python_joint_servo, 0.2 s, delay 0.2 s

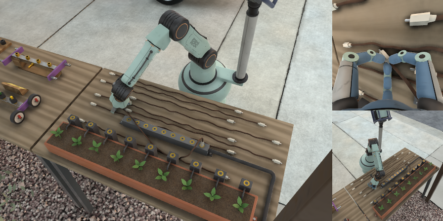R joints 24 21 98 -30 59 -64, 380 -303 859, -27 -43 -86, 45 74 -51, 10, tips 0 -15 129, 11 6 128, -10 6 129. Torso joints 123. Base. Camera 1095 350 1908, -57 -30 -77, -43 90 -3
arm.servo_j([0.411, 0.361, 1.707, -0.520, 1.030, -1.123])
arm.gripper.move(0.010)
arm.move_thumb(0.000, -0.015, 0.129)
arm.move_index(0.011, 0.006, 0.128)
arm.move_middle(-0.010, 0.006, 0.129)
torso.move(0.123)
base.move(0.000, 0.000, 0.000)

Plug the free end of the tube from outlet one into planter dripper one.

arm.servo_j([0.410, 0.372, 1.712, -0.524, 1.018, -1.115])
arm.gripper.move(0.026)
arm.move_thumb(0.000, -0.020, 0.134)
arm.move_index(0.018, 0.011, 0.134)
arm.move_middle(-0.019, 0.011, 0.134)
